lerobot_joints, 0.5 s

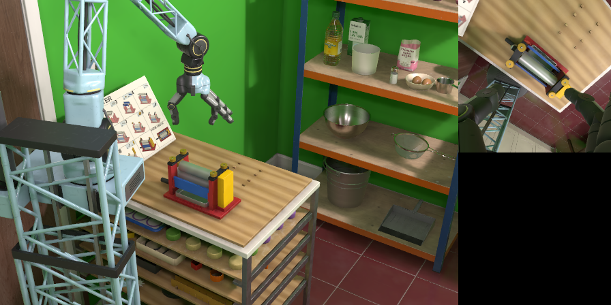R joints -15 11 -43 131 13 42 35, 466 -186 335, 0 2 -100, 30 -95 -2, 100, tips 0 -62 175, 30 123 158, 0 61 178, -30 125 157. Torso joints 684. Base. Camera -1364 -823 1347, 83 23 -51, 27 -96 0
{"j1.pos": -14.6, "j2.pos": 10.9, "j3.pos": -43.2, "j4.pos": 131.0, "j5.pos": 12.7, "j6.pos": 42.1, "j7.pos": 34.9, "grip.pos": 65, "thumb_x.pos": 0.0, "thumb_y.pos": -62.5, "thumb_z.pos": 175.4, "index_x.pos": 30.3, "index_y.pos": 123.3, "index_z.pos": 158.3, "middle_x.pos": 0.0, "middle_y.pos": 60.6, "middle_z.pos": 177.8, "ring_x.pos": -30.3, "ring_y.pos": 124.6, "ring_z.pos": 156.9, "t1.pos": 684.4, "forward.pos": 0.0, "left.pos": 0.0, "turn_left.pos": 0.0}

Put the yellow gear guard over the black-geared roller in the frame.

{"j1.pos": -13.2, "j2.pos": 9.7, "j3.pos": -34.6, "j4.pos": 131.0, "j5.pos": 8.5, "j6.pos": 41.6, "j7.pos": 4.7, "grip.pos": 66, "thumb_x.pos": 0.0, "thumb_y.pos": -62.1, "thumb_z.pos": 175.3, "index_x.pos": 30.3, "index_y.pos": 125.5, "index_z.pos": 156.5, "middle_x.pos": 0.0, "middle_y.pos": 60.2, "middle_z.pos": 177.8, "ring_x.pos": -30.3, "ring_y.pos": 123.8, "ring_z.pos": 157.3, "t1.pos": 684.4, "forward.pos": 0.0, "left.pos": 0.0, "turn_left.pos": 0.0}
